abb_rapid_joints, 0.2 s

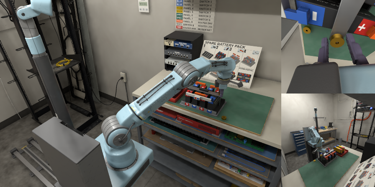R joints 31 59 20 52 -43 85 -154, 687 -265 131, 0 0 -100, 90 43 0, 36. Torso joints 580. Base. Camera -374 -536 836, 64 54 -54, 60 -80 -9
MoveAbsJ [30.6,58.8,19.8,52.1,-42.5,85.1,-154.2], vmax, fine, tool0;
g_MoveTo 35.8;
Set_torso [580.1];
Set_base [0.0,0.0,0.0];

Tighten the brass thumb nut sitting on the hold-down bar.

MoveAbsJ [30.4,59.3,20.1,51.1,-43.0,85.9,-156.9], vmax, fine, tool0;
g_MoveTo 0.0;
Set_base [0.0,0.1,0.0];
